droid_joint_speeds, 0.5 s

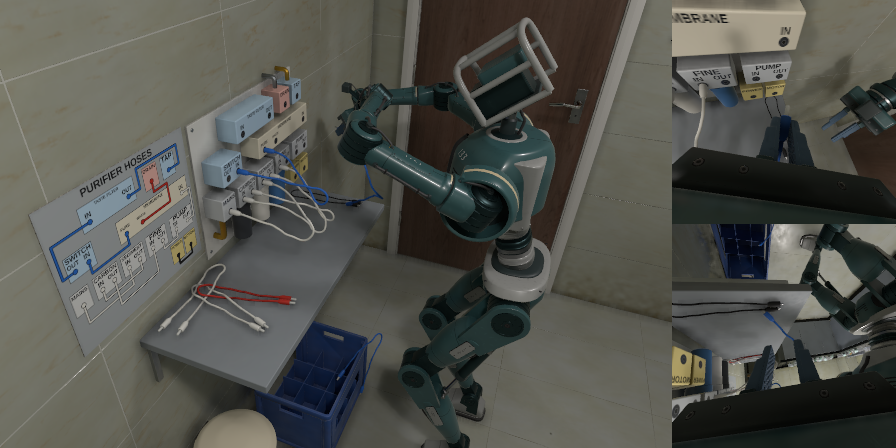R joints 95 47 -104 63 145 -91 81, 508 -245 992, -28 69 -67, -93 -36 2, 28. L joints 115 11 -94 95 74 -68 67, 518 -89 1135, 64 -29 -71, -41 -91 0, 13. Torso joints 375. Base. Camera -28 1268 1763, 32 -77 -56, -92 -39 1

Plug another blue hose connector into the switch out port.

[0.00, 0.00, 0.00, 0.00, 0.00, 0.00, 0.00, 0.75, 0.23, -0.14, 0.02, -0.30, 0.10, -0.35, 0.24, 1.00, 0.001, 0.000, 0.000, 0.000]
